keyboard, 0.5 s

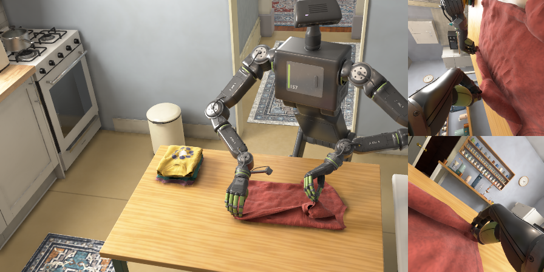R 20 1320 1377, -16 82 -55, -23 -57 -79, 0, tips 18 48 121, 22 59 126, 4 54 124, -12 51 122, -27 54 109. L 304 1256 1364, -15 65 -74, 99 6 -15, 0, tips 12 -40 125, 21 -49 125, 5 -49 126, -13 -47 122, -27 -49 109. Base. Camera 1352, -5 56 82, 100 9 0

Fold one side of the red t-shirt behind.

R> r1 s1 L> a2 r8 s10
